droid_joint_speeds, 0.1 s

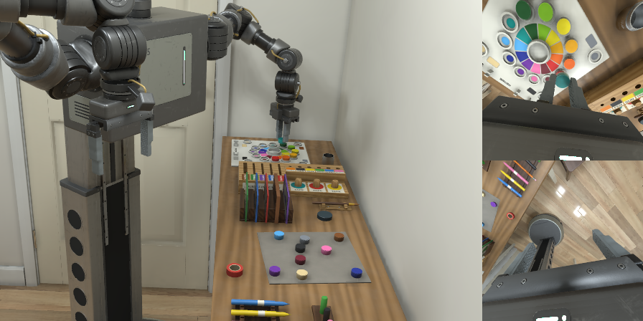R joints 147 53 -122 137 -78 33 167, 360 -349 406, 0 0 -100, 0 -100 0, 110. L joints 88 120 -117 107 -62 -7 -33, 98 662 99, 0 -1 -100, 95 -30 1, 26. Torso joints 818. Base. Camera 1106 -1029 833, -53 75 -39, 80 59 5

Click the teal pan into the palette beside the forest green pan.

[0.01, 0.00, 0.00, -0.01, -0.01, 0.02, -0.01, 0.00, -0.14, 0.16, 0.01, -0.68, 0.19, 0.41, -0.94, 1.00, -0.007, 0.000, 0.000, 0.00]
